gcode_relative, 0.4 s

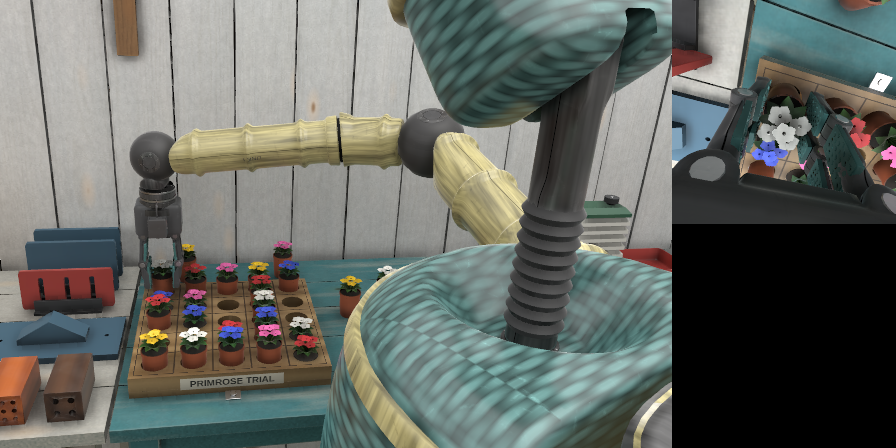R 864 -22 926, 0 -1 -100, -43 -90 0, 38. Base. Camera -198 382 1475, 74 -56 -37, -59 -81 5

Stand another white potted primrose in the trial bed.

G91 G1 X-0.4 Y0.1 Z-10.9 A0.0 B0.0 C0.0 S35.3
